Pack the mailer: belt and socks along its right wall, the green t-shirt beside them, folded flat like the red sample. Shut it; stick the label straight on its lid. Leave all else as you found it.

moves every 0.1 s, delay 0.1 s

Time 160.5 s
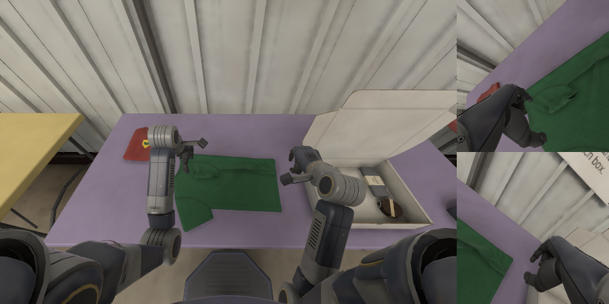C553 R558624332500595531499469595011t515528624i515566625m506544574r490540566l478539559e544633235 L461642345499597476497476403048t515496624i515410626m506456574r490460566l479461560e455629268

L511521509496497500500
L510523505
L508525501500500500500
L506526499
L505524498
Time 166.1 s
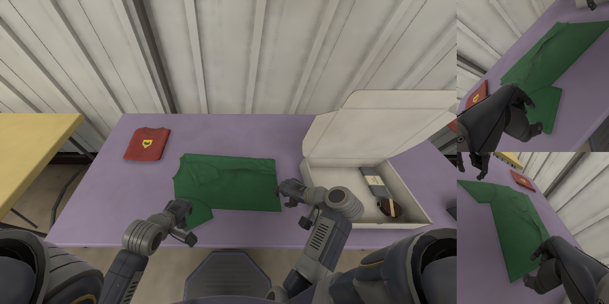C553 R553656311497600505435494576019t515523624i515570625m506544574r490540566l478539559e533630233 L463660294501600498475498403019t515477624i515430626m506456574r490460566l479461560e432615195

R499515494498495499500 L498505492503502500500
R499507497499497500500 L500503495
hold
hold
hold
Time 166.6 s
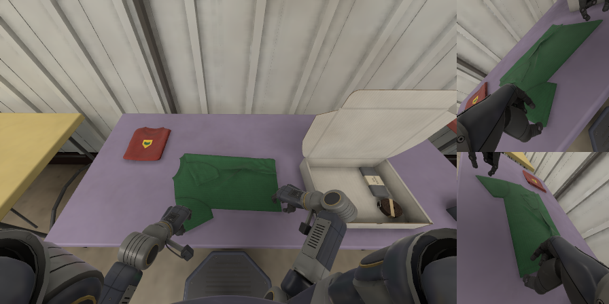C553 R553663309498600502429497570019t515523624i515570625m506544574r490540566l478539559e532630232 L462663290501600502472502404019t515477624i515430626m506456574r490460566l479461560e430609190

R500502500 L500501500
R500504500 L500503501
R499506500 L500506501
R499507500 L501508501
R499508501 L501509501
R498508501 L500508501
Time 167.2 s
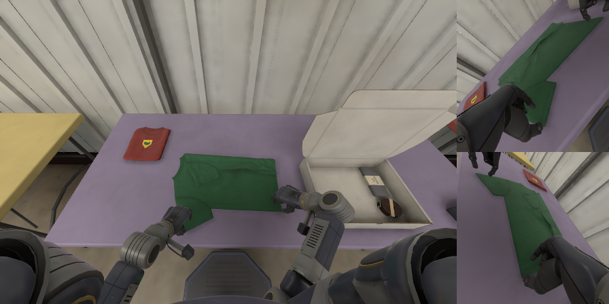C553 R552665309498600502429497570019t515523624i515570625m506544574r490540566l478539559e532630232 L462665291501600502472502404019t515477624i515430626m506456574r490460566l479461560e430610191

R499507500 L500506501
R500505500 L501504500
L501502500
L500501500
hold
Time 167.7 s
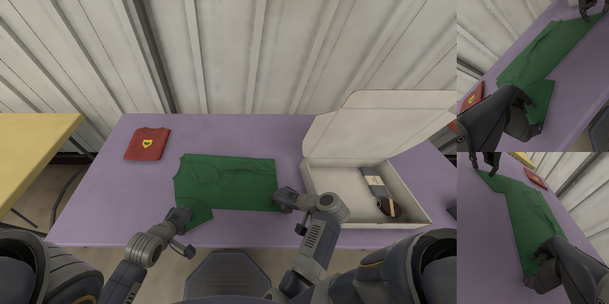C553 R552668309498600502429497570019t515523624i515570625m506544574r490540566l478539559e531629231 L462668291501600502472502404019t515477624i515430626m506456574r490460566l479461560e430611192

hold
L500500499
R500501500 L500501499
R500502500 L500502499
R500502499 L500503499
R500503499 L500503500
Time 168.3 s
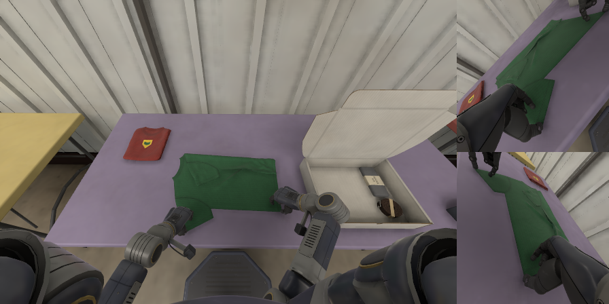C553 R552669309498600502429497570019t515523624i515570625m506544574r490540566l478539559e531630231 L462669291501600502472502404019t515477624i515430626m506456574r490460566l479461560e430611192

R500503500 L501502500
R500503500 L500502499
hold
Li500499500
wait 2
R499503500t500505500i500495500 L501502500t500495500i500505500
R498503501 L501502502
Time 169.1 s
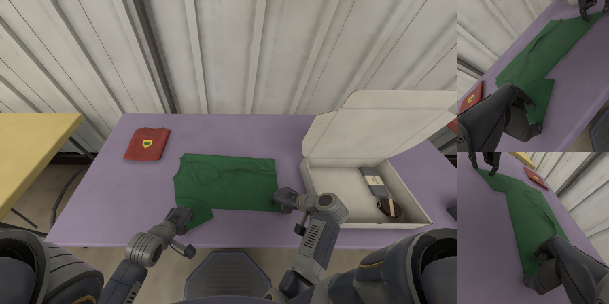C552 R552670310498600502429497570019t515523624i515570625m506544574r490540566l478539559e531629232 L462669292501600502472503404019t515477624i515430625m506456574r490460566l479461560e430611192

R498503502499500500500 L501502503i500505500
R498503502t500504500i500495500 L501502503t500496500i500506500
R498502502t500504500i500495500 L501502502t500496500i500506500
R498503501i500496500 L501503502i500506500
R498503501t500504500i500495500 L501503502t500496500i501506500
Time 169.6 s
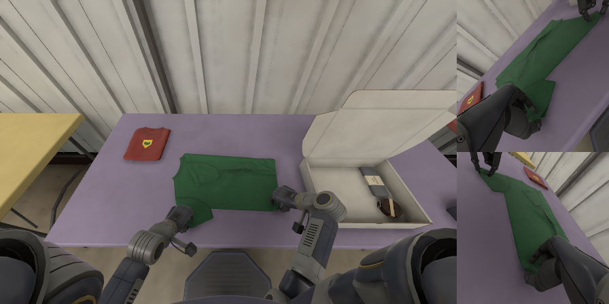C553 R551669311498600502429498570009t515529624i515563625m506544574r490540566l478539559e532630231 L463669293501600503472503404008t515470624i515438626m506456574r490460566l479461560e431612193

R498503501t500504500i500495500 L501502502t500496500i501506500
R498503502t500504500i501495500 L501502502t500496500i501506500
R498503502t500504500i501495500 L501502502t500496500i501506500
R498504501t500504500i501495500 L501502502t500496500i501506499
R498503501t500504500i500496500 L501502502t500496500i501506498
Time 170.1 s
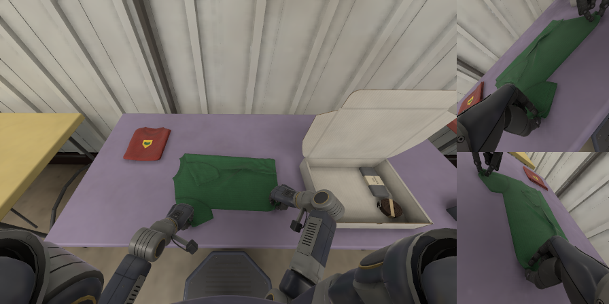C553 R549669312498600502429497570001t515534624i516555625m506544574r490540566l478539559e533630231 L463669295501600503472503404000t515465624i516446626m506456574r490460566l479461560e431614195

R498503500t500505500i500496500 L501502502t500495500i501506498
Rt500505500i501496500 Lt500495500i500504499
Rt500506500i501496499 Lt500499500
R499504500t500507499i501495498
Rt501510497i501492497 Lt501488496i501508497r500500499
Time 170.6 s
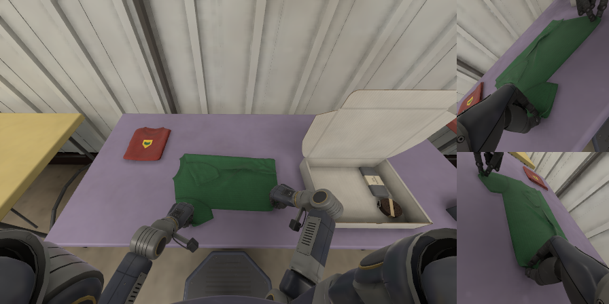C552 R549669312499600502429498570000t515536626i517552626m506544574r490540566l478539559e533630232 L463669296501600502472503404000t515464625i517449626m506456574r490460566l479461560e432615196

Rt503526489i504476489m500500497r500500498l501501498 Lt503473489i505523489m500500497r500500497l500500498
R500504500t505539480i507464479r500500497 Lt505460479i508535478l500500497
Rt506543475i509460474m500500497l501501497 Lt506456476i509539474m500500497r500500497
Rm500500497r500500497 Lm500500497r500500497l501500497
Rm500500497r500500497l500500498 Lm500500497r500500497
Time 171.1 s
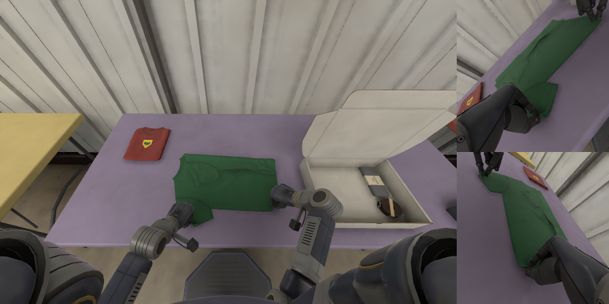C552 R549669313499600502429498570000t515537625i517551625m506544571r490540563l479540557e533630232 L463669296501600502472503404000t515462625i517449625m506456571r490460563l479461557e432615196

Rm500500497r500500497l500500498 Lm500500497r500500497l501499498
R500502499500501500500t506544475i509460473m500500497r500500497l500500498 L500499499499500501500t506457475i509540473m500500497r500500497l500500498
R501500498499504499500m500500497r500500497l500501498 L499493499498499501500m500500497l500500498
R502498498498505499500m500500497l500501498 L499488500498498501500m500500497r500499497l500500498
R501495499499505499500m500500497r500501497l500501498 L500485501499498500500m500500497l500499498
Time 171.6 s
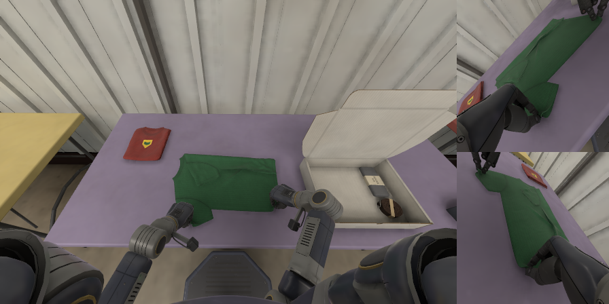C553 R549669312500600501431499573000t515537625i517551625m506544566r490540559l479541554e532630231 L463667295500600500473500404000t515462625i517449626m506456566r490460559l479461553e432615196

R501493500500505500500l500501498 L501484503500498500500
R500492501500504500500m500501498 L500483505500498500500m500499498r499499499l500499499
R500492502500505500500r500501499 L501482506500497500500l500499499
R501492503500505500500l500500499 L501481508500497500500r500499499
R501492504499505500500r499502499 L501481510499498500500r500499499l500499499
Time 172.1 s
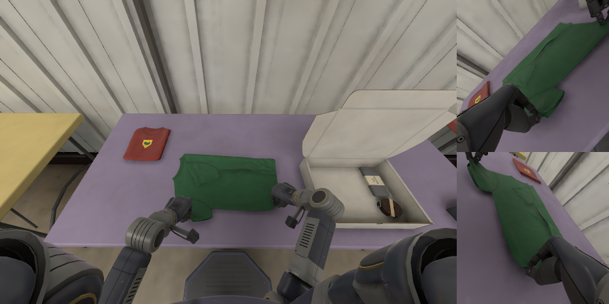C553 R549665313500600500438500579000t515537625i517551625m506545563r490541557l478542551e531629230 L463658298500600500477500403000t515462625i517449626m506455563r490459557l478459551e434618198

R501492505498506500500 L501482511497498500500
R500493505497506500500 L501483513496497501500r500499499
R501493506496506500500 L501484514496497501500
R501493506496505500500 L501484515496498500500
R501493507496505500500 L502485516496498500500
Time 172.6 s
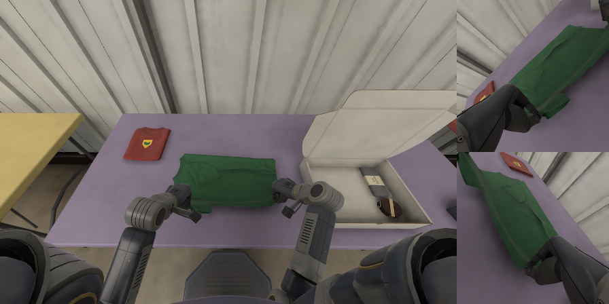C553 R550661316500600494447505585000t515537625i517551625m506545563r490543556l478542551e535631232 L464649305499600494482494402000t515462625i517449626m506455563r490457556l478458551e440627212

R500494507496505500500 L502487518496497500500
R500495507496506499500 L501488518495497500500
R501495507496506499500 L501489518496498501500
R501496507496505499500 L501490518496498501500
R500497506497504499500 L501492516497498500500
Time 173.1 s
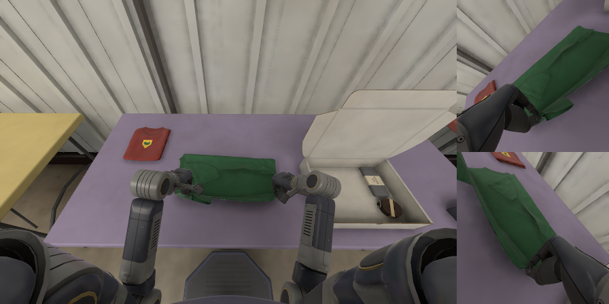C553 R550658319500599486457512589000t515537625i517551625m506545563r490543556l478542551e546633235 L464642314499599486486486402000t515462625i517449626m506455563r490457556l478458551e447634234

R500498505497504500500 L501494514497498500500
R500498504498503500500 L501496511
R500498503499502500500 L501497508499499501500
L500498504
hold
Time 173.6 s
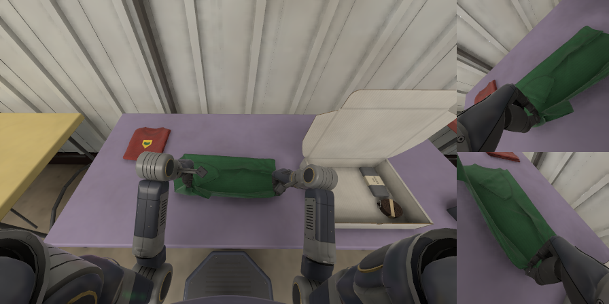C553 R550657322500598482462516591000t515537625i517551625m506545563r490543556l478542551e554634239 L464639321499598482489482402000t515462625i517449626m506455563r490457556l478458551e451634247

hold
hold
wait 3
R500497502499502499500 L500498504499499499500
R500495504498504498500 L500496509498498499500
R501496506497505498500 L501496514497497500500
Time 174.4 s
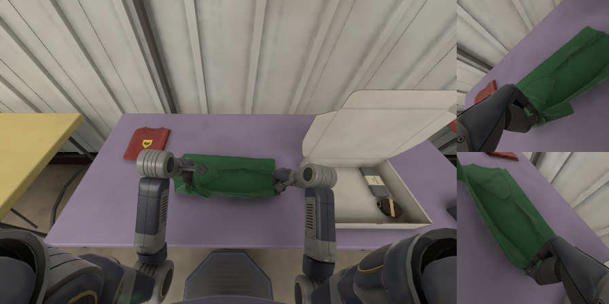C553 R550657323500598481464518592000t515537625i517551625m506545563r490543556l478542551e556634240 L465639323500598481490481402000t515462625i517449626m506455563r490457556l478458551e452634249

R501498507496506499500 L501497518497497500500
R501499508496507499500 L501498520497497501500
R501499509496508498500e524496515 L501500521496497501500
R501500509496508498500 L501501522496497501500
R501501508496508498500 L501502522496496501500
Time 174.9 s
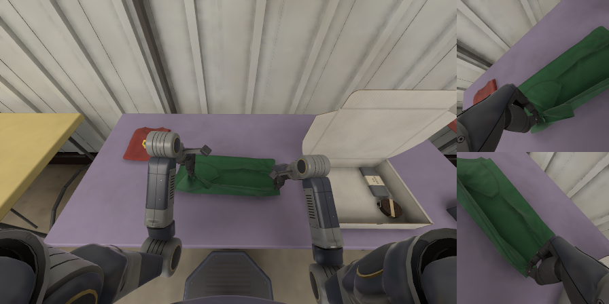C553 R551656327501596474477526594000t515537625i517551625m506545563r490543556l478542551e567633247 L465638333501596474496474404000t515462625i517449626m506455563r490457556l478458551e456631262

R500501508496508498500 L501504522496496501500
R501502508496508497500 L501505521496497501500
R501503508496507497500 L501506520497497501500
R501503508496507497500 L501507520497497501500
R501503508496508497500 L501509519496497501500
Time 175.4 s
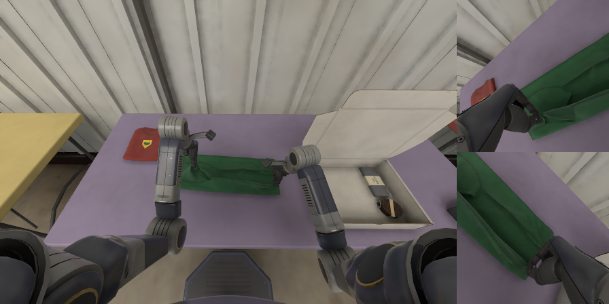C553 R551657332501594466492534594000t515537625i517551625m506545563r490543556l478542551e574630256 L466641345501594466503466406000t515462625i517449626m506455563r490457556l478458551e458627273

R501503508496508497500 L501509519496497501500
R501504507496507497500 L501510518496497502500
R500504506496507497500 L501511517497497502500
R500504506497508497500 L501512516497496501500
R501504506497507496500 L501513515496496501500
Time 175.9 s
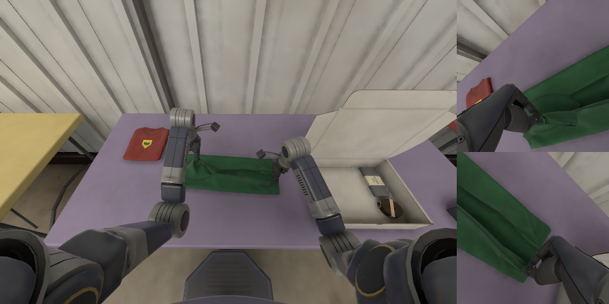C553 R551660336501591458508542591000t515537625i517551625m506545563r490543556l478542551e577627264 L466647355500591458509458410000t515462625i517449626m506455563r490457556l478458551e460622282

R501505505496507496500 L500514513496497501500
R501506505496507496500 L500515512497498502500
R500506504496507496500 L501516511497497502500
R500506503496507496500 L501516509497497502500
R500506503496507497500 L500516507496497501500
